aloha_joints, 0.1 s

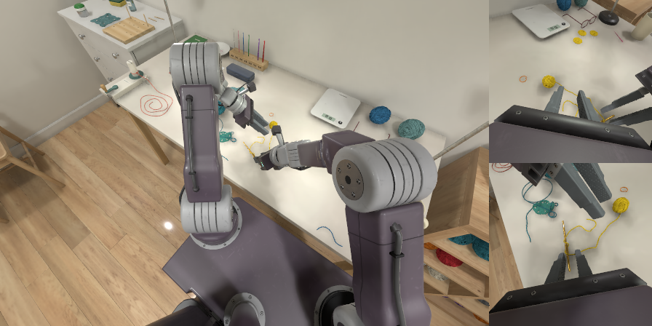R joints -48 40 107 89 13 72, 362 235 777, 19 54 -82, 94 -34 0, 24. L joints 38 38 103 54 56 48, 465 287 820, 39 -55 -74, -82 -57 -1, 33. Torso joints 520. Camera -4 43 1417, 41 30 -86, 59 -81 0
[0.672, 0.668, 1.799, 0.937, 0.979, 0.837, 0.30, -0.841, 0.701, 1.862, 1.560, 0.219, 1.259, 0.22, 0.520]

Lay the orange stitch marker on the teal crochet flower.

[0.665, 0.699, 1.668, 0.906, 1.018, 0.928, 0.30, -0.830, 0.635, 1.905, 1.443, 0.226, 1.370, 0.22, 0.520]
